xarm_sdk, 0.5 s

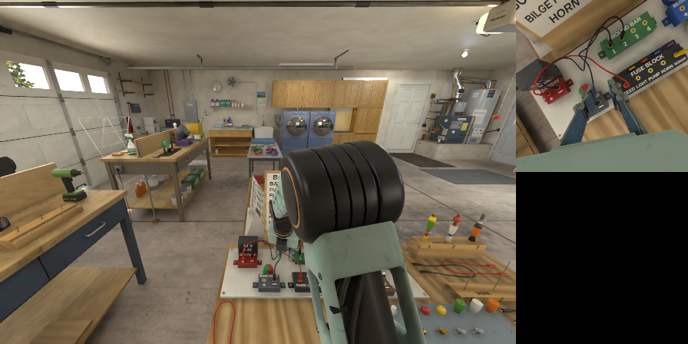R 571 37 139, 35 -12 -93, -30 -95 1, 30. Base. Camera 13 136 682, 94 1 -34, 1 -100 0
arm.set_servo_cartesian([571.4, 36.8, 139.3, 179.5, -21.5, -17.2])
arm.set_gripper_position(183)
base.move(0.0, 0.0, 0.0)

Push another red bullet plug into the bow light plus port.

arm.set_servo_cartesian([501.5, 106.5, 144.2, 179.9, -0.7, -11.5])
